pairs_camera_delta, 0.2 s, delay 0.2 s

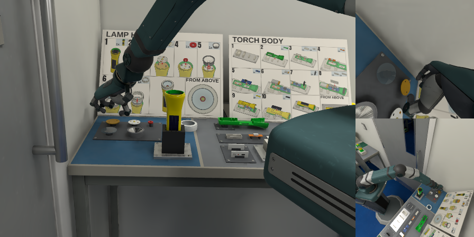R -196 -12 981, 8 71 70, -96 -13 25, 28, tips 17 17 107, 16 77 108, 6 44 74. Camera 372, 4 -94 -34

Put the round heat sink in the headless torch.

position x=-3 y=+16 z=+5 rotation rx=+0.7 ry=-0.8 rz=-0.6 grip=-1 thumb thumb_x=-1 thumb_y=+0 thumb_z=+0 index index_x=+0 index_y=+0 index_z=+0 middle middle_x=+0 middle_y=+0 middle_z=+0
